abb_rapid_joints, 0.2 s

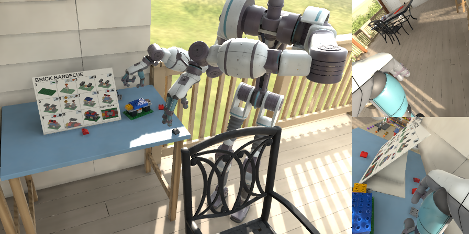R joints -18 15 52 124 26 -71 20, 289 -675 894, 14 0 -99, 64 -76 10, 22, tips 24 28 135, 25 88 136, 8 54 90. L joints 107 18 -99 102 -124 80 -90, 682 -127 1128, 0 0 -100, -100 0 0, 119, tips 21 13 152, 30 -130 154, 6 -130 154. Torso joints 552. Base. Camera 1585 393 1803, -72 -42 -56, -54 84 7
T_ROB_R: MoveAbsJ [-17.9,15.3,52.2,124.4,26.5,-70.6,19.9], vmax, fine, tool0;
T_ROB_R: g_MoveTo 22.3;
T_ROB_R: Set_thumb [24.0,28.2,135.4];
T_ROB_R: Set_index [24.9,87.5,136.2];
T_ROB_R: Set_middle [8.4,54.4,90.3];
T_ROB_L: MoveAbsJ [106.6,17.9,-98.6,102.3,-123.5,80.0,-90.3], vmax, fine, tool0;
T_ROB_L: g_MoveTo 119.0;
T_ROB_L: Set_thumb [21.4,13.5,151.9];
T_ROB_L: Set_index [29.9,-129.6,153.6];
T_ROB_L: Set_middle [5.8,-130.1,154.5];
Set_torso [552.2];
Set_base [0.0,0.0,0.0];

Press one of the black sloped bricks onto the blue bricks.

T_ROB_R: MoveAbsJ [-13.9,12.4,54.3,123.7,15.0,-74.7,28.3], vmax, fine, tool0;
T_ROB_R: g_MoveTo 27.6;
T_ROB_R: Set_thumb [24.0,24.2,133.4];
T_ROB_R: Set_index [24.9,92.5,135.2];
T_ROB_R: Set_middle [8.4,54.4,93.3];
T_ROB_L: MoveAbsJ [106.4,17.9,-98.7,102.2,-123.5,80.0,-90.3], vmax, fine, tool0;
